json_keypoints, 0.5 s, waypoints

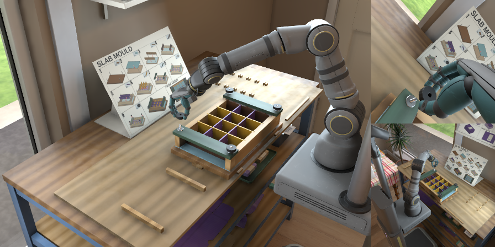R 507 236 156, 0 0 -100, 100 1 0, 22, tips 12 21 104, 20 54 105, 5 56 105. Base. Camera -196 1109 879, 51 -65 -56, -79 -61 -1
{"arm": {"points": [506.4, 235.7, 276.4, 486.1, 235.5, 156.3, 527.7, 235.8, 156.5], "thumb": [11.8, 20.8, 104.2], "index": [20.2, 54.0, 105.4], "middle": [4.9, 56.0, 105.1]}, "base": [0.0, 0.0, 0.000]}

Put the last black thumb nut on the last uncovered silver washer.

{"arm": {"points": [507.3, 237.3, 257.4, 494.0, 237.1, 137.3, 521.7, 237.3, 137.4], "thumb": [13.5, 32.0, 101.7], "index": [19.2, 47.7, 103.7], "middle": [4.7, 50.4, 103.2]}, "base": [0.3, -0.1, 0.000]}
